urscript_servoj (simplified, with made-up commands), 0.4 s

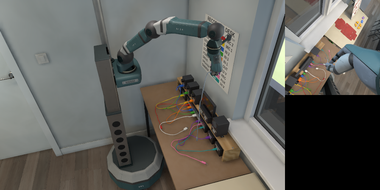R joints 51 43 46 90 45, 471 -446 600, 8 58 -81, -6 -81 -58, 1, tips 16 36 125, 16 59 125, 7 45 63. Torso joints 804. Base. Camera -46 -1339 1219, 11 79 -60, 97 -21 -9
servoj([0.8836, 0.7418, 0.7985, 1.5666, 0.7827])
rq_move(254)
set_thumb([0.016, 0.036, 0.125])
set_index([0.016, 0.059, 0.125])
set_middle([0.007, 0.045, 0.063])
set_torso([0.804])
set_base([0.000, 0.000, 0.0000])

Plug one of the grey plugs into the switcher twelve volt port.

rq_move(255)
set_thumb([0.017, 0.044, 0.122])
set_index([0.017, 0.051, 0.123])
set_base([0.000, 0.000, -0.0004])
